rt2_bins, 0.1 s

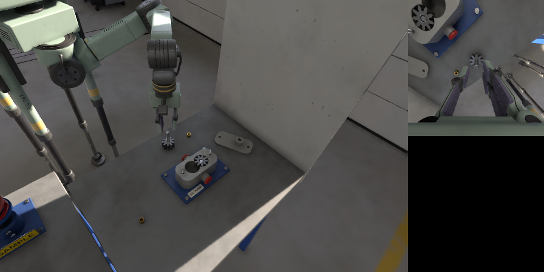R 649 39 950, 1 0 -100, -82 -57 -1, 28. Base. Camera 1012 -368 1501, -32 59 -74, 83 55 7

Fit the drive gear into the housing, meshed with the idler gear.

0 128 128 128 128 128 128 195 128 128 128
